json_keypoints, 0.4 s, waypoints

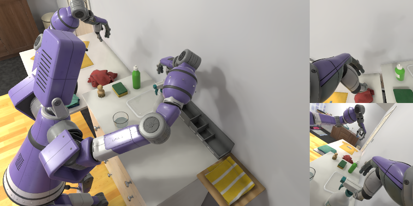R 562 -100 1258, 1 16 -99, 16 97 16, 56, tips 15 11 124, 23 82 125, 6 83 125, -10 40 66. L 496 340 1270, 3 -8 -100, -94 -34 0, 32, tips 15 -23 124, 23 -70 126, 6 -70 125, -10 -40 66. Base. Camera 13 -694 1955, 43 52 -74, 78 -62 2
{"right": {"points": [560.4, -119.4, 1376.5, 555.5, -137.1, 1251.9, 567.8, -62.9, 1264.2], "thumb": [15.2, 11.1, 124.2], "index": [23.4, 82.0, 125.3], "middle": [6.4, 82.5, 125.5], "ring": [-10.2, 40.4, 66.2]}, "left": {"points": [492.2, 350.0, 1389.7, 471.1, 331.1, 1270.3, 520.0, 349.0, 1270.1], "thumb": [14.9, -23.3, 124.2], "index": [23.3, -70.5, 125.5], "middle": [6.1, -70.1, 125.3], "ring": [-9.9, -40.2, 65.9]}, "base": [0.0, 0.0, 0.000]}

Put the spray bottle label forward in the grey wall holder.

{"right": {"points": [565.3, -111.9, 1373.8, 562.9, -130.5, 1249.3, 572.2, -55.7, 1261.3], "thumb": [15.3, 11.4, 124.2], "index": [23.4, 82.2, 125.3], "middle": [6.4, 82.6, 125.4], "ring": [-10.2, 40.2, 65.5]}, "left": {"points": [491.9, 349.9, 1389.9, 470.8, 330.9, 1270.5, 519.7, 348.7, 1270.3], "thumb": [14.9, -22.7, 124.1], "index": [23.6, -70.9, 125.5], "middle": [6.0, -70.2, 125.5], "ring": [-9.9, -40.1, 66.0]}}
